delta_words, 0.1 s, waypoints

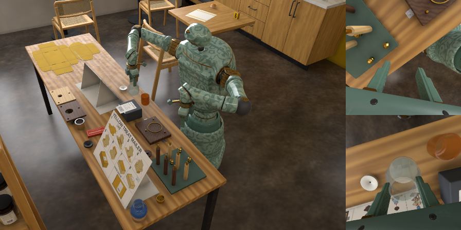R -226 1165 1695, 0 100 0, 51 0 -86, 47. L 109 1100 1232, 1 100 0, 33 0 94, 50. Base. Camera 1292, 3 65 76, 100 -4 0

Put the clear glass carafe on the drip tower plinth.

R right 30 up 60 near 60 cw 16 close 6 L right 0 B499500500
